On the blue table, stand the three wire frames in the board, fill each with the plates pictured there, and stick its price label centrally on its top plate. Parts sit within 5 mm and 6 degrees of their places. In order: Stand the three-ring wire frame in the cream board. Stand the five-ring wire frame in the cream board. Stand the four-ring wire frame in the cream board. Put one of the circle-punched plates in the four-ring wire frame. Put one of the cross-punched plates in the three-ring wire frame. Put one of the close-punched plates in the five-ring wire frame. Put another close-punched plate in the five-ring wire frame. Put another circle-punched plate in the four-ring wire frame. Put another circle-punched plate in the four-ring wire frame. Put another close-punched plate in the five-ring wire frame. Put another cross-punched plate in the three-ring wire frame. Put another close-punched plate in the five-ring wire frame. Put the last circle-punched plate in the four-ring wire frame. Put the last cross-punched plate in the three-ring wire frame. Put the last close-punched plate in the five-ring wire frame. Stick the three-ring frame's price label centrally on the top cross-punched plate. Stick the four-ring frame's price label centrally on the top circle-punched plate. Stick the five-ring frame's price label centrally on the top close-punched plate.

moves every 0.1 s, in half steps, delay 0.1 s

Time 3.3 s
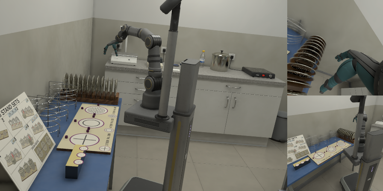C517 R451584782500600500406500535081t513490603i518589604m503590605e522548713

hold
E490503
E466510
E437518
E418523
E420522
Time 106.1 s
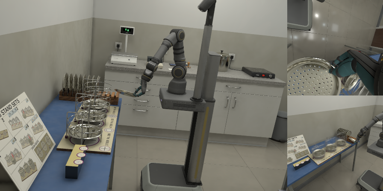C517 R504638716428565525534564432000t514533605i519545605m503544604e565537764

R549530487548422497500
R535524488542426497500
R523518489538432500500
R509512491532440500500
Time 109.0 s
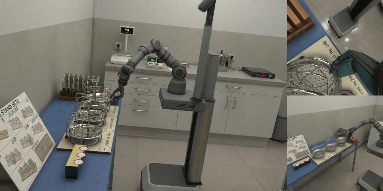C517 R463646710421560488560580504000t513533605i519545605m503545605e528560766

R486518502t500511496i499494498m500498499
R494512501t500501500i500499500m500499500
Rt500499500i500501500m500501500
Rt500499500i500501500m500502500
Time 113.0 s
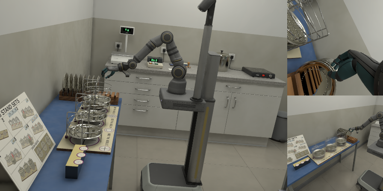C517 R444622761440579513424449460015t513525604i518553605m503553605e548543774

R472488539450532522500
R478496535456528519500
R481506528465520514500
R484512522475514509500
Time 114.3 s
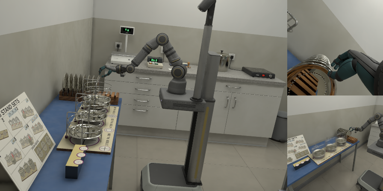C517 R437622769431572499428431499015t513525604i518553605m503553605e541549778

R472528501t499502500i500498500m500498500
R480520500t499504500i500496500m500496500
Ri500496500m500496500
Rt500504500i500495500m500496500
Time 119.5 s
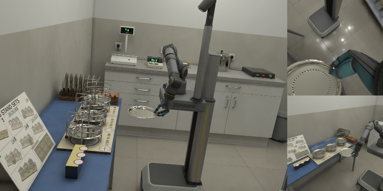C517 R535645655421560494560580504000t512531604i518543605m503544605e551561724

B501500500
B510500500
B525500500
B540499500
B548499500
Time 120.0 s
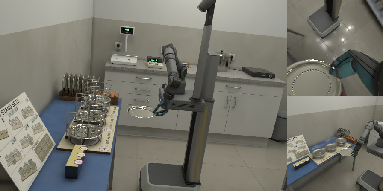C517 R532645655420560494560580504000t512531604i518543605m503544605e548561724

B545499501
R502498502500500502500 B533500501
Rt501518493
hold
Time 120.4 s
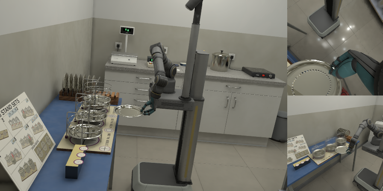C517 R514645655421561494561579504000t512531604i518543605m503544605e531561724

hold
hold
hold
R482500500494498501500
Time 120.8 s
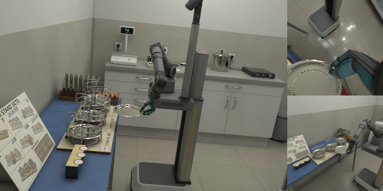C517 R514645655420560494560580504000t513532604i518543605m503544605e530561724

R466502500488498499500
R444502500488498499500
R426500502
R401500501496500500500
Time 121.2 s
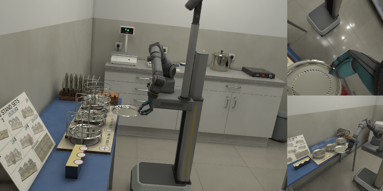C517 R510645654420560491560580501000t513532604i518543605m503544605e529561725

R377498499
R359498499
R351498500
R357498501
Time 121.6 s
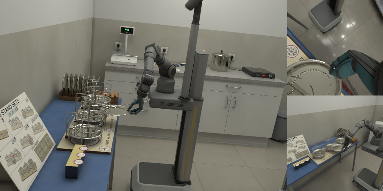C517 R492645654421560490560580500000t513532604i518543605m503544605e522564726

R371500502
R392500502
R414502501
R436506501
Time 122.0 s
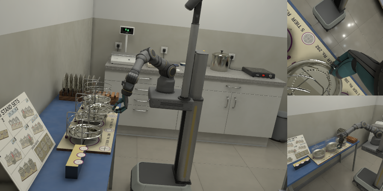C517 R471646654421560490560580500000t513532604i518543605m503544605e516572726

R456512501
R472516501
R484518502t501514495i499493497m501497499
R492514501t500505499i499497499m500499500
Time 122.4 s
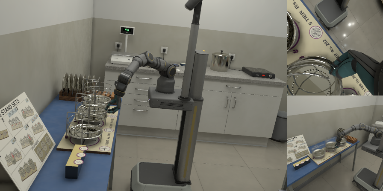C517 R462647654421560490560580500000t513532604i518543605m503544605e514578725

Rt500499500i500501500m500501500
R498504502t500499500i500501500
Rt500498500i500502500m500502500
Rt500498500i500502500m500503500
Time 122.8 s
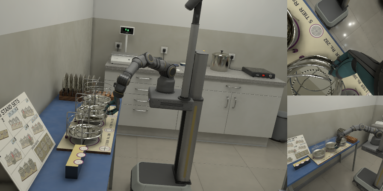C517 R461649653420560490560580500003t512530605i518545605m503545605e513580724

Rt500495500i500507500m500507500
Ri500507500
Rt500498500
Rm500502500
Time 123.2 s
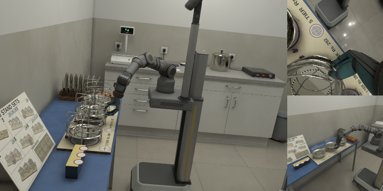C517 R461649654420559490560580500013t512526605i518550605m503551605e513580724

R508494501
R518488502
R540478502
R563470503
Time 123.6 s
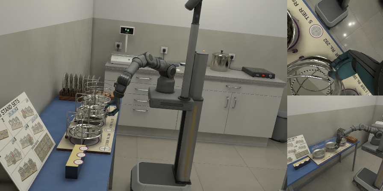C517 R462649653420559490560580500015t512525605i518553605m503553605e514579725

R567458509496506500500
R558444520488514501500
R534432533480526504500
R511420543470538505500
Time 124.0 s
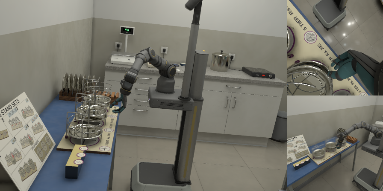C517 R472643654420559491559581497015t512525605i518553605m503553605e517570727

R490414553464548506500
R471410562456554507500
R455408571450560505500
R442408577444564506500
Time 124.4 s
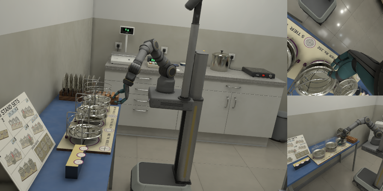C517 R472630662416555499552579469015t512525605i518553605m503553605e521556737

R431412586440568505500
R424416593436570503500
R419424601432570501500
R415434610428572502500
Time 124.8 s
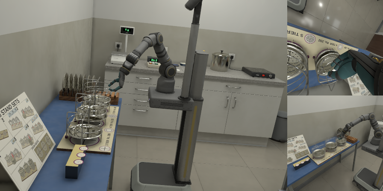C517 R462616675417554512532564430015t512525605i518553605m503553605e528545749

R414448618424572500500
R417460626421570499500
R420474633421570497500
R423486641419568497500
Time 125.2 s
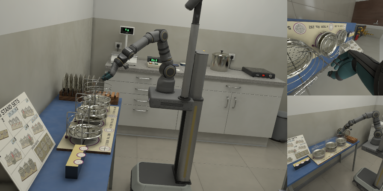C517 R449607693424562520498528404015t512525605i518553605m503553605e536540758

R429498645419568497500
R436506650419568499500
R444516653422566501500
R450524654422566502500
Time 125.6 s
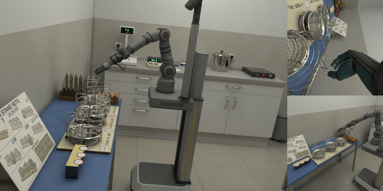C517 R438606715433572517461485409015t512525605i518553605m503553605e540538763

R460532653426564504500
R470538650428562506500
R479540643433558509500
R486542634437554511500
